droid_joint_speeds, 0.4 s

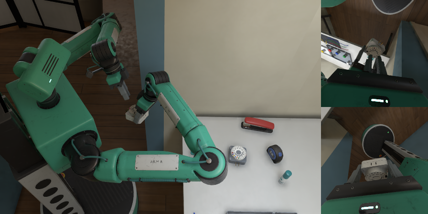R joints 107 44 -91 128 -55 86 151, 352 -123 194, -32 11 -94, -88 -40 25, 74. L joints 91 14 -58 131 -86 94 -97, 326 -56 277, 10 -44 -89, 58 76 -30, 14. Torso joints 535. Camera 32 -734 1214, 33 48 -82, 82 -57 -1

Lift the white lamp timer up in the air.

[0.04, -0.05, 0.00, 0.01, 0.01, -0.04, 0.17, 0.42, -0.03, -0.01, -0.05, 0.02, -0.06, -0.02, 0.01, 0.87, 0.000]
